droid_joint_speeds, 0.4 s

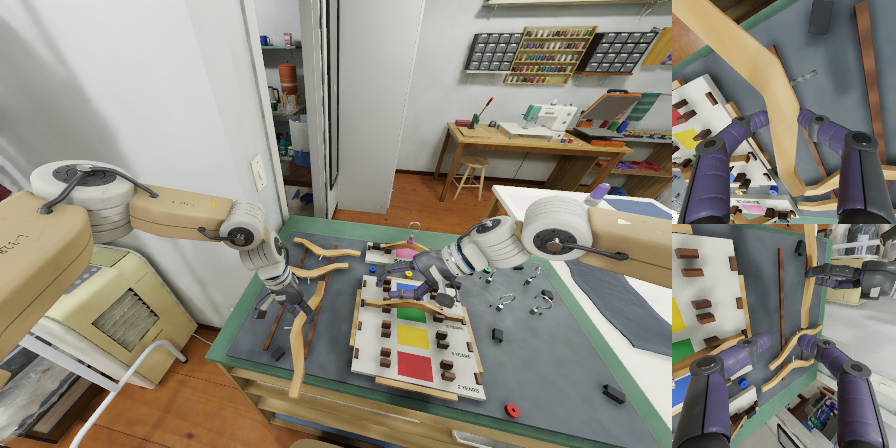R joints 92 30 -101 94 -40 18 74, 423 -40 224, 0 68 -73, 6 73 68, 26, tips 0 -21 146, 0 21 147. L joints 93 29 -114 100 -53 3 49, 381 161 107, 0 -25 -97, 36 90 -24, 23, tips 0 20 145, 0 -20 145. Torso joints 632. Base. Head 11 38. Camera 102 16 653, 77 15 -62, 19 -98 0

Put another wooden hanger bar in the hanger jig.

[-0.01, 0.01, 0.01, 0.04, 0.04, 0.00, -0.07, 0.80, 0.000, 0.000, 0.000, 0.000, 0.000, 0.000, 0.13, 0.01, -0.14, 0.11, 0.31, 0.08, -1.11, 0.93, 0.000, 0.000, 0.000, 0.000, 0.000, 0.000, -0.002, 0.000, 0.000, 0.000, 0.00, 0.00]
